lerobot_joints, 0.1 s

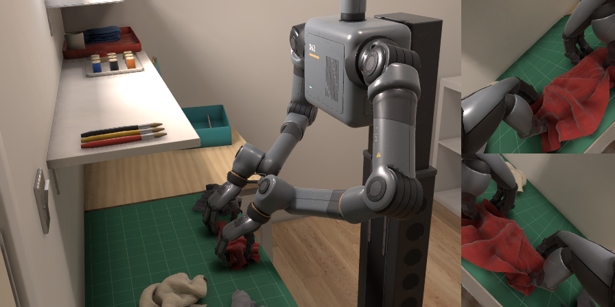R joints -10 29 -48 111 -16 -58 51, 400 -97 797, -3 -1 -100, 99 13 -3, 34, tips 17 25 123, 26 74 124, 6 77 125, -15 72 121. L joints 20 45 -78 110 -10 -58 82, 411 62 796, 0 -1 -100, -98 20 0, 32, tips 17 -24 123, 26 -72 124, 6 -73 124, -15 -75 121. Torso joints 757. Base. Camera 731 1206 1581, -25 -89 -38, -95 29 -6
{"right_j1.pos": -9.8, "right_j2.pos": 28.7, "right_j3.pos": -48.2, "right_j4.pos": 111.1, "right_j5.pos": -15.6, "right_j6.pos": -58.3, "right_j7.pos": 50.6, "right_grip.pos": 35, "right_thumb_x.pos": 16.9, "right_thumb_y.pos": 24.9, "right_thumb_z.pos": 123.1, "right_index_x.pos": 26.0, "right_index_y.pos": 74.0, "right_index_z.pos": 124.3, "right_middle_x.pos": 5.6, "right_middle_y.pos": 77.0, "right_middle_z.pos": 124.5, "right_ring_x.pos": -14.8, "right_ring_y.pos": 71.6, "right_ring_z.pos": 121.0, "left_j1.pos": 20.0, "left_j2.pos": 45.2, "left_j3.pos": -78.1, "left_j4.pos": 109.9, "left_j5.pos": -9.8, "left_j6.pos": -58.3, "left_j7.pos": 82.3, "left_grip.pos": 33, "left_thumb_x.pos": 16.9, "left_thumb_y.pos": -24.2, "left_thumb_z.pos": 122.9, "left_index_x.pos": 25.8, "left_index_y.pos": -71.7, "left_index_z.pos": 124.3, "left_middle_x.pos": 5.6, "left_middle_y.pos": -73.1, "left_middle_z.pos": 124.1, "left_ring_x.pos": -15.0, "left_ring_y.pos": -74.5, "left_ring_z.pos": 121.1, "t1.pos": 756.7, "forward.pos": 0.0, "left.pos": 0.0, "turn_left.pos": 0.0}

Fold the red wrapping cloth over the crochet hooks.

{"right_j1.pos": -9.6, "right_j2.pos": 28.6, "right_j3.pos": -48.2, "right_j4.pos": 110.9, "right_j5.pos": -15.3, "right_j6.pos": -58.3, "right_j7.pos": 50.5, "right_grip.pos": 35, "right_thumb_x.pos": 16.8, "right_thumb_y.pos": 24.7, "right_thumb_z.pos": 123.2, "right_index_x.pos": 26.1, "right_index_y.pos": 72.8, "right_index_z.pos": 124.3, "right_middle_x.pos": 5.6, "right_middle_y.pos": 76.9, "right_middle_z.pos": 124.7, "right_ring_x.pos": -14.8, "right_ring_y.pos": 70.2, "right_ring_z.pos": 121.1, "left_j1.pos": 20.1, "left_j2.pos": 45.0, "left_j3.pos": -78.2, "left_j4.pos": 109.5, "left_j5.pos": -9.6, "left_j6.pos": -58.2, "left_j7.pos": 82.3, "left_grip.pos": 46, "left_thumb_x.pos": 17.0, "left_thumb_y.pos": -15.2, "left_thumb_z.pos": 123.9, "left_index_x.pos": 26.7, "left_index_y.pos": -76.5, "left_index_z.pos": 125.2, "left_middle_x.pos": 5.6, "left_middle_y.pos": -76.3, "left_middle_z.pos": 125.0, "left_ring_x.pos": -14.7, "left_ring_y.pos": -75.0, "left_ring_z.pos": 121.2, "t1.pos": 756.4, "forward.pos": 0.0, "left.pos": 0.0, "turn_left.pos": 0.0}
